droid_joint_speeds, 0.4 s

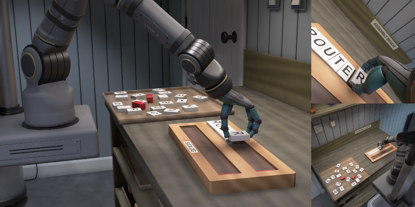R joints 54 31 22 104 29 18 -60, 499 -227 58, 0 0 -100, 100 -5 0, 42, tips 13 11 104, 18 66 105, 4 66 105. Torso joints 519. Base. Camera 93 -1165 369, 21 95 -23, 98 -22 -3

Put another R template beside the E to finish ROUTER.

[0.02, 0.05, 0.03, 0.02, 0.01, -0.06, -0.04, 0.66, 0.000, 0.000, 0.000, 0.000, 0.000, 0.000, 0.000, 0.000, 0.000, 0.000, 0.000, 0.000, 0.000]
